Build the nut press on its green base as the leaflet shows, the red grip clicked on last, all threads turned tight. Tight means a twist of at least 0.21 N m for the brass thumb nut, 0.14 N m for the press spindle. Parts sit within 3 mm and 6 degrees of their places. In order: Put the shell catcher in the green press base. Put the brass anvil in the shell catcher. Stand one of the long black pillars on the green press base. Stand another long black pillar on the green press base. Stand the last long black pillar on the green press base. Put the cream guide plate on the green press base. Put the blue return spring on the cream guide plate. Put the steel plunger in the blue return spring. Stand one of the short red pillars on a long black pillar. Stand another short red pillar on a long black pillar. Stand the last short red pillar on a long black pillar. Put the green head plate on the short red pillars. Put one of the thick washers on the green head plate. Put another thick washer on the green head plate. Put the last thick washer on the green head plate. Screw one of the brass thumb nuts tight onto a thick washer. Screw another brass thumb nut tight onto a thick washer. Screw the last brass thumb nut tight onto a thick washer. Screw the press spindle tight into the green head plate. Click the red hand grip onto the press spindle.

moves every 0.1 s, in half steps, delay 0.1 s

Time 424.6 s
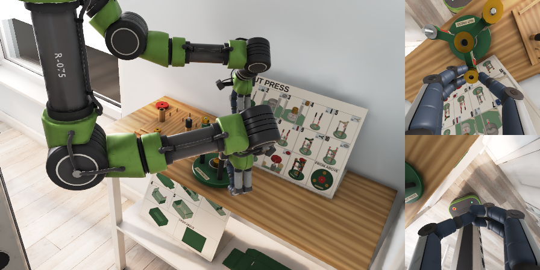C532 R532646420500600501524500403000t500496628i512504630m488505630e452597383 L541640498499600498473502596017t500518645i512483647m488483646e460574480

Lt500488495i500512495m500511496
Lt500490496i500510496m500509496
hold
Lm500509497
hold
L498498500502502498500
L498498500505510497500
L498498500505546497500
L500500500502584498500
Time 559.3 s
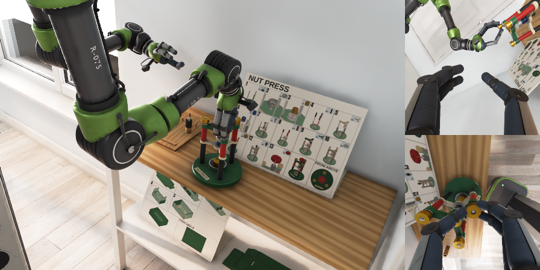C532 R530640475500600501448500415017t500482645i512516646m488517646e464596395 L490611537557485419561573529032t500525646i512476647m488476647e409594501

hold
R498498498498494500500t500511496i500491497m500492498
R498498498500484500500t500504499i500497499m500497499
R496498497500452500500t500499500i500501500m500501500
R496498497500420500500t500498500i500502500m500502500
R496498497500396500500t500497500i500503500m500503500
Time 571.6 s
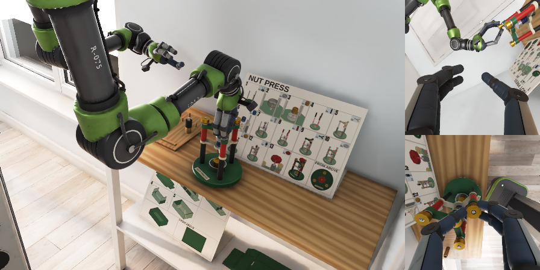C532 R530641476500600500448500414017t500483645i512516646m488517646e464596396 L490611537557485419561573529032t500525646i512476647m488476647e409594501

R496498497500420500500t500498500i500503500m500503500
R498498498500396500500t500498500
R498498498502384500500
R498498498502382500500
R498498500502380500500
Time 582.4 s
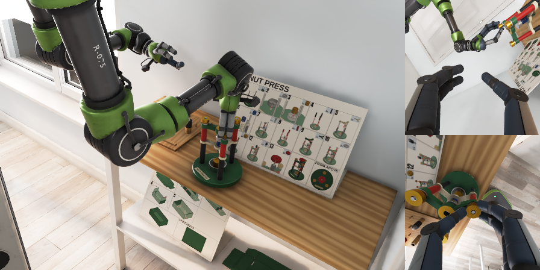C532 R530641476499600499481499402017t500482645i512516646m488517646e468595397 L490611537557485419561573529032t500525646i512476647m488476647e409594501

R498498498502562498500
hold
R498496498500510498500
hold
hold
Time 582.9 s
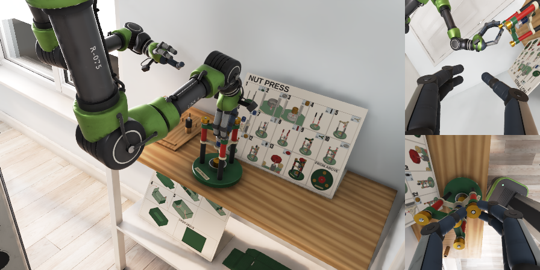C532 R530641475500600501448500415017t500482645i512516646m488517646e464596395 L490611537557485419561573529032t500525646i512476647m488476647e409594501

hold
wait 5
R496496497500494500500t500507497i500495498m500495498
R496496497500482500500t500499500i500499500m500499500
R496496497500452500500t500499500i500501500m500502500
R496496497500420500500t500498500i500503500m500503500
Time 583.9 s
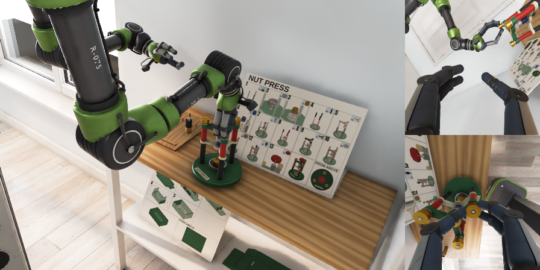C532 R530641475500600500452500412019t500481645i512517646m488517646e464596395 L490611537557485419561573529032t500525646i512476647m488476647e409594501

R498498498500396500500t500498500m500503500
R498498498500384500500
R498498498502382500500
R500498500502380500500
R500498498502382500500t500501500
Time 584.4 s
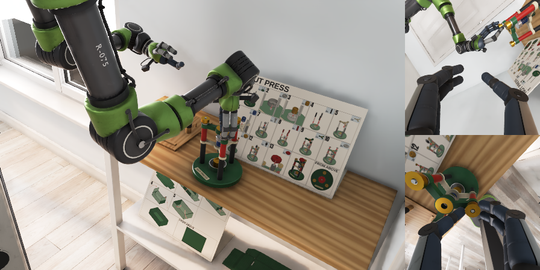C532 R529641475500600499524499403025t500478645i512520646m488520646e470594399 L490611537557485419561573529032t500525646i512476647m488476647e409594501

R498498498502382500500i500501500m500501500
R498498498500382500500t500499500
R498498498500388502500t500499500
R498496498500418502500i500501500
hold
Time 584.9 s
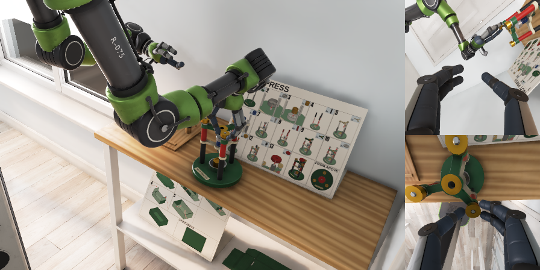C532 R530641475501600500588499452026t500478645i512521646m488521646e480590407 L490611537557485419561573529032t500525646i512476647m488476647e409594501

Ri500501500m500501500
R496498497500496500500
hold
hold
R500500498500502500500t500504500i500495500m500495500
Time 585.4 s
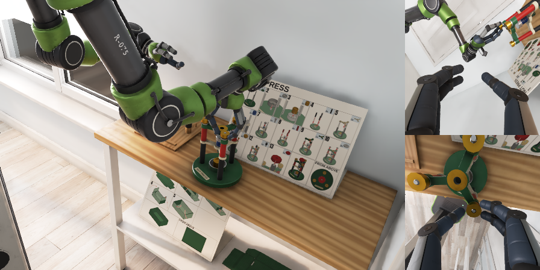C532 R529640475500600500593500463027t500478645i512522646m488522646e482589410 L490610537557485419561573529032t500525646i512476647m488476647e409594501

R500500498500504500500
R500500498500508500500t500504500
R498498498500516500500i500500501m500501500
R498498498500546500500t500505498i500496498m500496498
R498500498500578500500t500511496i500492497m500491497
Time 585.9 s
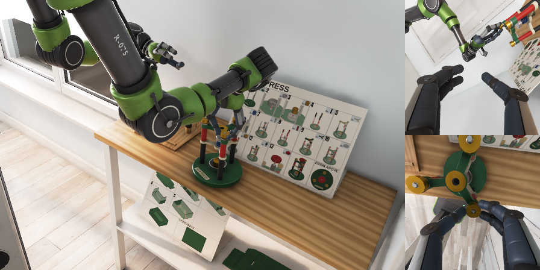C532 R529640475500600500591500458021t500481645i512519647m488519647e482589409 L490611537557485419561573529032t500525646i512476647m488476647e409594501

R498500498500604500500t500515493i500488495m500487495
R500498498500614500500t500512495i500490497m500490497
R501498496502618498500t500513495i500489496m500489497
R501498496502618498500
R501498496502620498500
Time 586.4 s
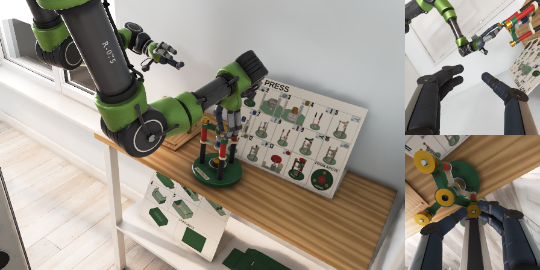C532 R530641476500600499539499408017t500483644i512517646m488517646e474593402 L490611537557485419561573529032t500525646i512476647m488476647e409594501

R501498496502620500500m500490497
R501498496500620500500
R499498496500612498500
R498496498500580498500
R498496498503544496500
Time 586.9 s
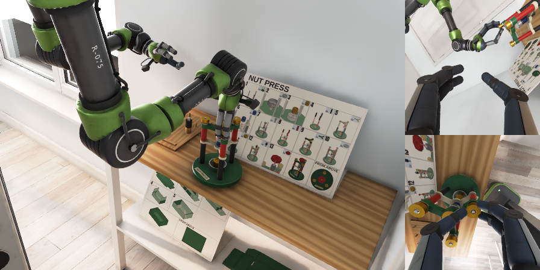C532 R530641476499600499459499409017t500482644i512516646m488516646e466595396 L490611537557485419561573529032t500525646i512476647m488476647e409594501

hold
hold
hold
hold
R498498498498494500500t500507497i500495498m500495498
R499498496500484500500t500499500i500499500m500499500
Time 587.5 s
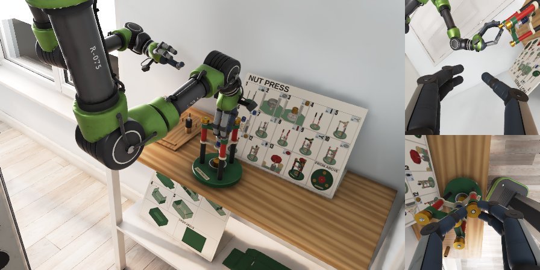C532 R530641476500600501448501415017t500482644i512516646m488516646e464596395 L490611537557485419561573529032t500525646i512476647m488476647e409594501

R497498495500452500500t500498500i500501500m500501500
R497498495500420500500t500498500i500503500m500503500
R498498498500396500500t500499500
R498498500500386500500
R498498500502382500500
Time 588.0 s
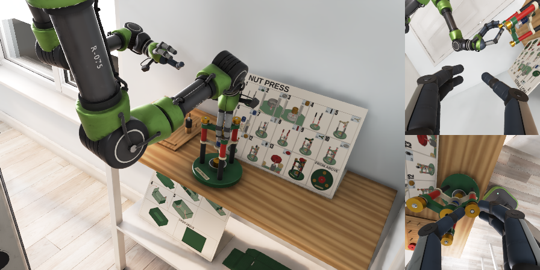C532 R530641475500600499482499402023t500478645i512519646m488519646e467595396 L490611537557485419561573529032t500525646i512476647m488476647e409594501

R498498500502380500500
R498498498502380500500m500501500
R498498498500380500500
R498498498500382500500i500501500m500502500
R500498498500388502500m500501500
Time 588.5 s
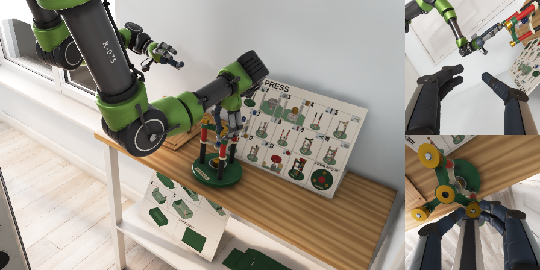C532 R529641475501600500568499427024t500479645i512520646m488520646e478591405 L490611537557485419561573529032t500525646i512476647m488476647e409594501

R498498498500420502500m500501500
R498496498500456502500t500499500
hold
hold
hold
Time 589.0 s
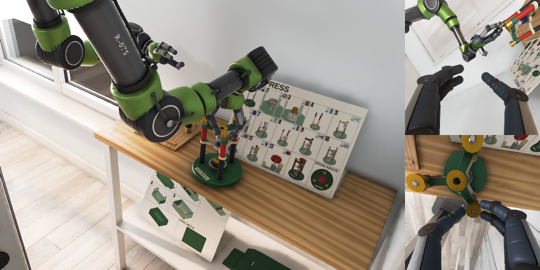C532 R529641475500600500593500463026t500478645i512521646m488521646e482589410 L490611537557485419561573529032t500525646i512476647m488476647e409594501

Ri500501500
hold
hold
R502502500
hold
hold
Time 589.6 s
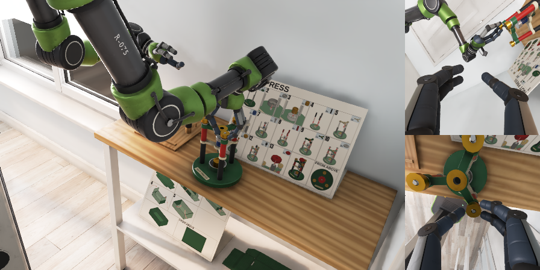C532 R530641475500600500593500463027t500478645i512522646m488521646e483589410 L490611537557485419561573529032t500525646i512476647m488476647e409594501

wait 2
Rt500504500i500496500m500496500
R498498498500504500500
R498498498500508500500m500496500
R498498498500516500500t500499500i500496500m500501500
R498500498500544500500i500496501
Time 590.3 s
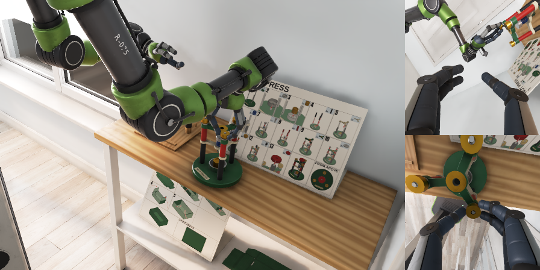C532 R530641476500600500592500461021t500480645i512519646m488519647e482589410 L490611537557485419561573529032t500525646i512476647m488476647e409594501

R500500498502578500500
R498500498502604500500t500504499i500499499m500496499
R499498496502616500500t500509498i500495498m500492498
R499498496500618500500t500514495i500492496m500488496
R499498496500618500500t500515495i500489496m500488496
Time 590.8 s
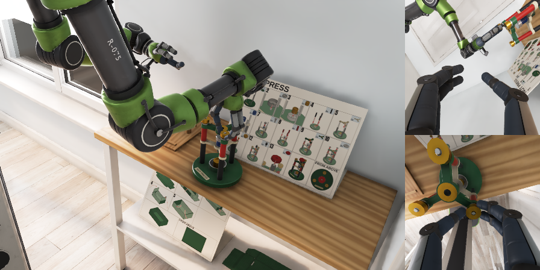C532 R530641476500600500554500416019t500481645i512516646m488518646e475593402 L490611537557485419561573529032t500525646i512476647m488476647e409594501

R498498498500620498500t500515494i500489495m500488496
R498498498502620498500i500489496
R499498496502620498500
R498496498502612498500m500488496
R498496498502582498500
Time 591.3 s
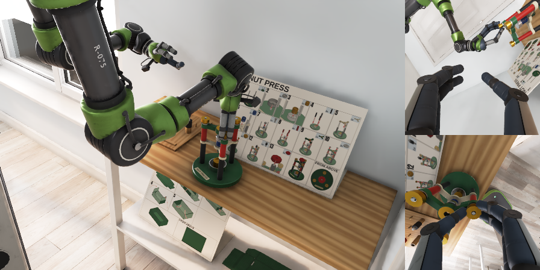C532 R530641475499600499473499404017t500482644i512515646m488517646e466595396 L490611537557485419561573529032t500525646i512476647m488476647e409594501

hold
hold
hold
hold
hold
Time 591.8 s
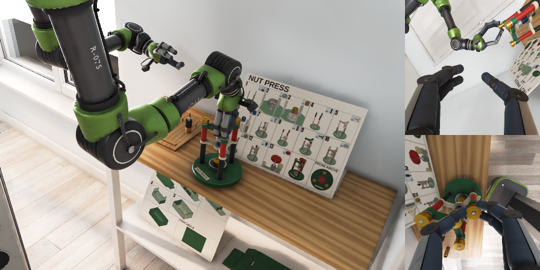C532 R531641475500600500448500415017t500482644i512515646m488518646e465596395 L490611537557485419561573529032t500525646i512476647m488476647e409594501

R496498499500494500500t500507497i500495498m500494498
R496498499500484500500t500499500i500499500m500499500
R496498499500452500500t500498500i500501500m500502500
R496498499498420500500t500498500i500502500m500503500
R498498500500396500500t500498500i500502500
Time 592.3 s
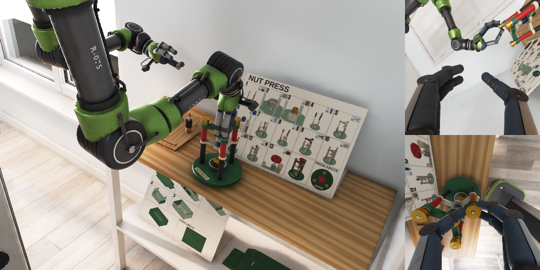C532 R530641475500600500461500408021t500480645i512517646m488518646e465596396 L490610537557485419561573529032t500525646i512476647m488476647e409594501

R498498500500384500500t500499500
R498498498502382500500
R500498498502380500500
R500498498502382500500t500501500
R498498498502380500500i500499499
